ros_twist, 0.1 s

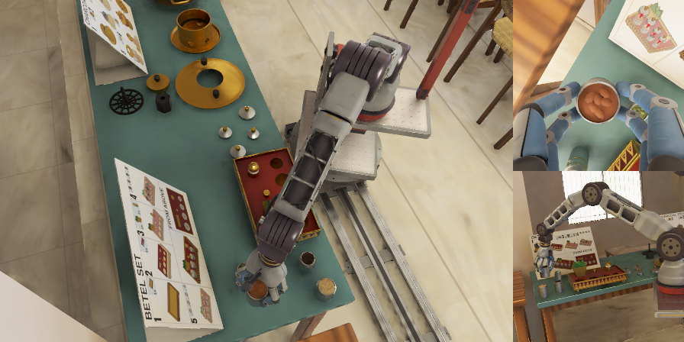R 1010 -263 95, 24 -12 -96, -46 -89 0, 44, tips 19 -30 146, 18 30 146, -18 28 146, -18 -28 146. Base. Camera 1305 -248 1105, -53 -6 -84, -17 99 3

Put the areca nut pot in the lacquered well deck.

twist: {linear: {x: -0.177, y: 0.081, z: 0.113}, angular: {x: 0.01, y: 0.02, z: -0.38}}
gripper: {position: 0.029}
thumb: {thumb_x: 0.000, thumb_y: 0.000, thumb_z: 0.000}
index: {index_x: 0.000, index_y: 0.000, index_z: 0.000}
middle: {middle_x: 0.000, middle_y: 0.000, middle_z: 0.000}
ring: {ring_x: 0.000, ring_y: 0.000, ring_z: 0.000}
cmd_vel: {linear: {x: 0.000, y: 0.000}, angular: {z: 0.00}}
